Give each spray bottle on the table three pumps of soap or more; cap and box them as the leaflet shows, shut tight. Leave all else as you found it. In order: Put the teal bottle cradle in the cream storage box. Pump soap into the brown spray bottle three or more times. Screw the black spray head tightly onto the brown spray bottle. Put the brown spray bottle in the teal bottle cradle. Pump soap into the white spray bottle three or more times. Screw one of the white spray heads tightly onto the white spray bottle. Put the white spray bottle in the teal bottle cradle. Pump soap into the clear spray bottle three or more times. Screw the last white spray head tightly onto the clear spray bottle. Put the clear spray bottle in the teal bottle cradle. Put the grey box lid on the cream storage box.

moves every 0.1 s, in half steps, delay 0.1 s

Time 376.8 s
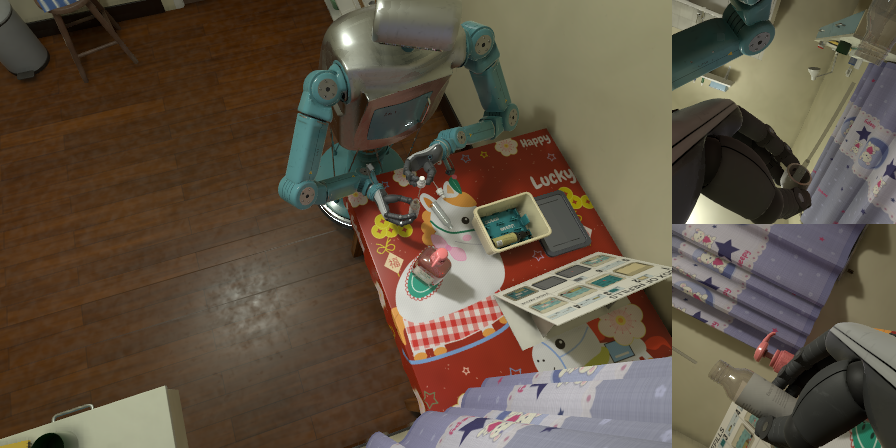C567 R568804389591467477477503403025t515525624i520565626m504565625e479786396 L566759390490458410599489493017t515472625i521438626m504442625e649798473

hold
hold
hold
hold
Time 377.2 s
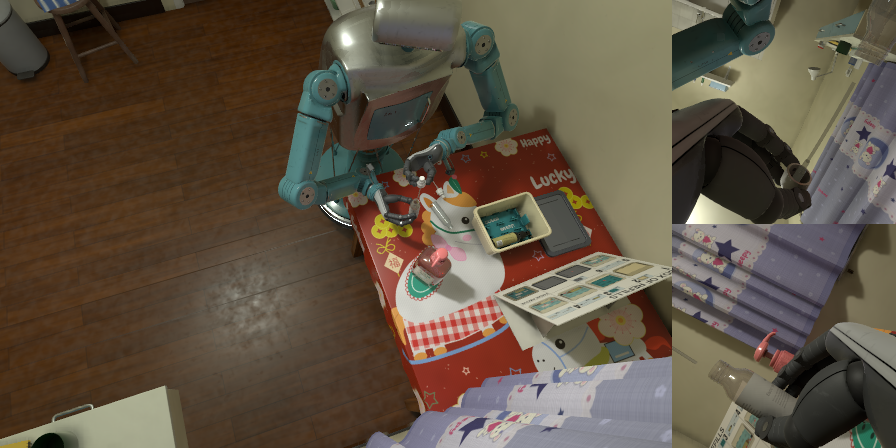C567 R568804389591467477477503403025t515525624i520565626m504565625e479786396 L566759390490458410599489493017t515472625i521438626m504442625e649798473

hold
hold
hold
hold
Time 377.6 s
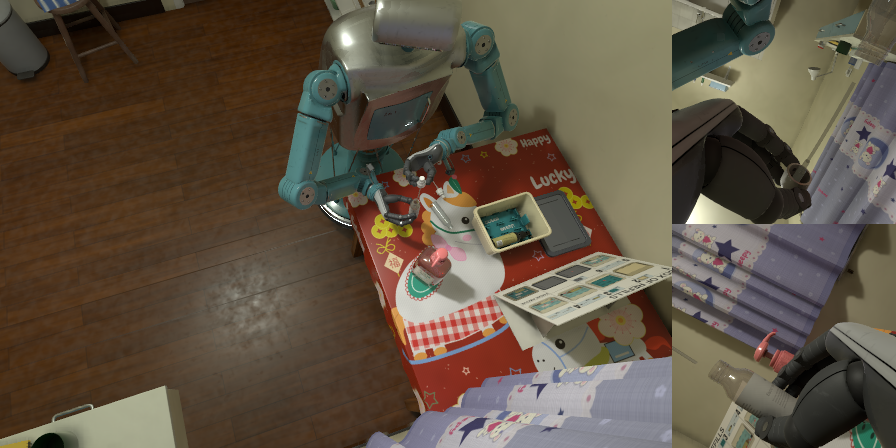C567 R568804389591467477477503403025t515525624i520565626m504565625e479786396 L566759390490458410599489493017t515472625i521438626m504442625e649798473

hold
Rt501520494i500487496
Lt502486496
hold
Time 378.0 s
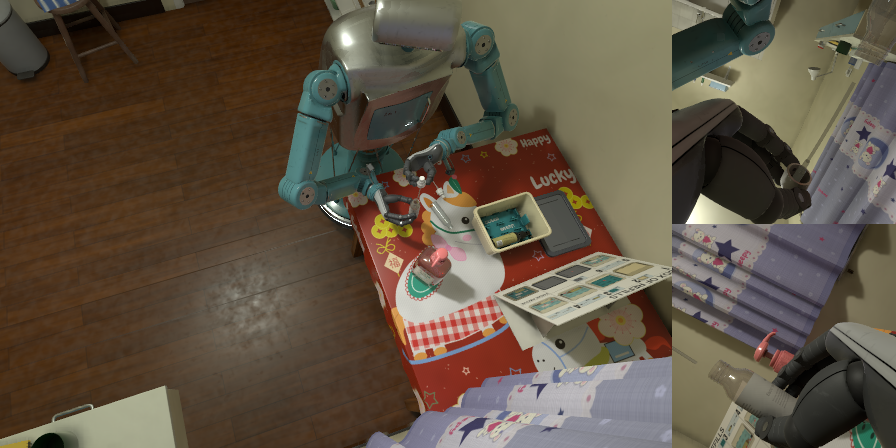C567 R568804389591467477477503403025t515525624i520565626m504565625e479786396 L566759390490458410599489493017t515472625i521438626m504442625e649798473

hold
hold
hold
hold
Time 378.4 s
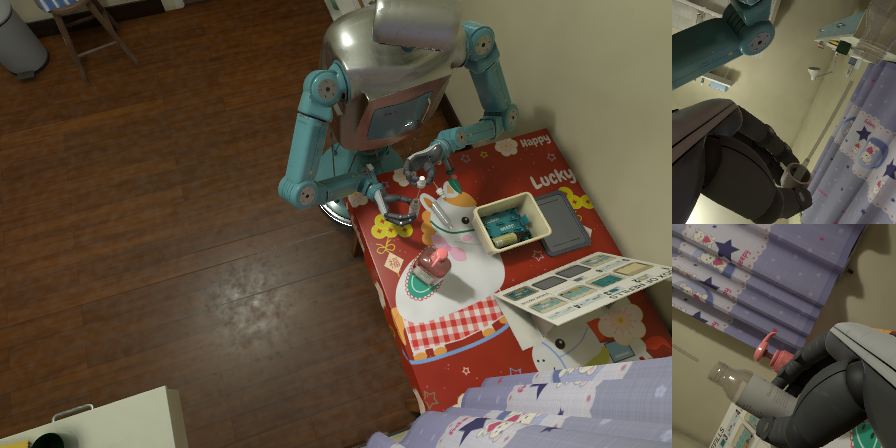C567 R568804389591467477477503403025t514525624i521565626m504566625e479786396 L566759390490458410599489493017t516471625i521438626m504442625e649798473

hold
hold
hold
hold
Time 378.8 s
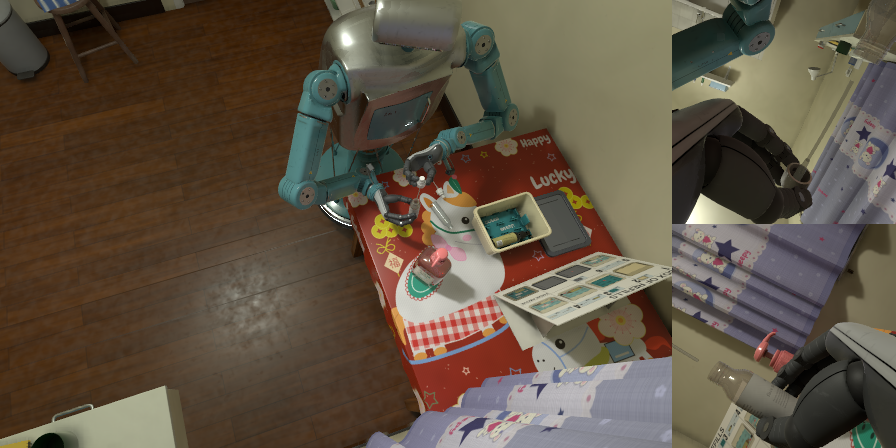C567 R568804389591467477477503403025t514525624i521565626m504566625e479786396 L566759390490458410599489493017t516471625i521438626m504442625e649798473

hold
hold
hold
hold
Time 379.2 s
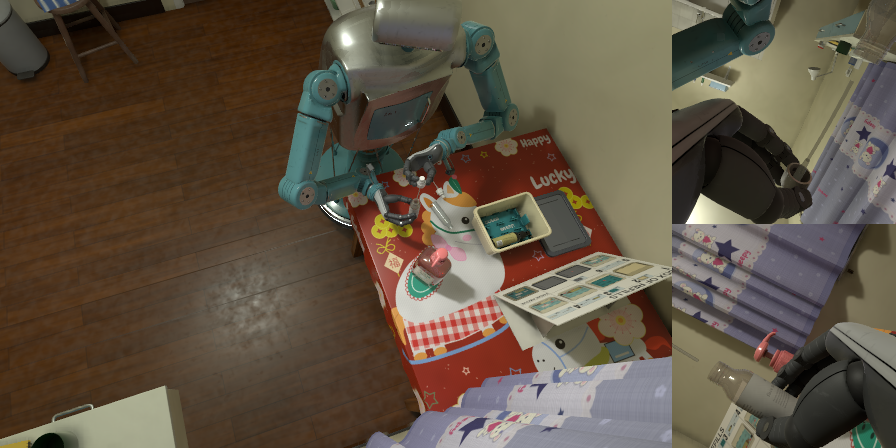C567 R568804389591467477477503403025t514525624i521565626m504566625e479786396 L566759390490458410599489493017t516471625i521438626m504442625e649798473

hold
hold
hold
hold
